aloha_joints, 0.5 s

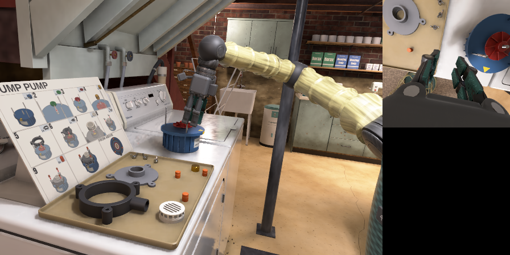R joints 136 73 61 121 100 90 59, 609 -395 158, 19 -3 -98, -23 -97 -2, 39. Torso joints 560. Camera 539 472 342, 8 -97 -24, -99 -10 7
[2.379, 1.268, 1.058, 2.120, 1.739, 1.568, 1.034, 0.35, 0.560]

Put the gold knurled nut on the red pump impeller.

[2.271, 1.159, 0.992, 2.174, 1.821, 1.478, 1.218, 0.35, 0.560]
